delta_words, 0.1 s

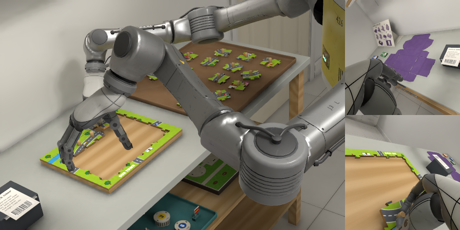R -307 916 1518, -1 100 -2, -13 -2 -99, 0, tips 18 39 122, 19 63 124, 7 47 74, -11 45 66. L -216 653 961, 1 100 0, 94 -1 35, 104, tips 9 10 133, 25 -112 135, 6 -113 135, -11 -113 131. Base. Camera 1764, -5 52 85, 100 10 0

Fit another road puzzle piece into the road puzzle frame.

R left 1 down 9 near 3 ccw 3 close 1t500503500i500497498m500500500r500500500 L right 0 B500500500
